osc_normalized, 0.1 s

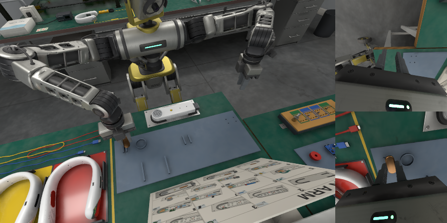R 420 -205 806, 0 0 -100, -9 100 0, 23. L 331 332 855, 0 0 -100, 97 -26 0, 26. Base. Camera 754 -96 1325, -62 13 -77, 27 96 -6

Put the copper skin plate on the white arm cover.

[-0.047, 0.128, 0.011, 0.000, -0.002, 0.206, 0.71, 0.000, 0.000, 0.000, 0.000, 0.000, 0.000, 0.54, 0.000, 0.000, 0.000]
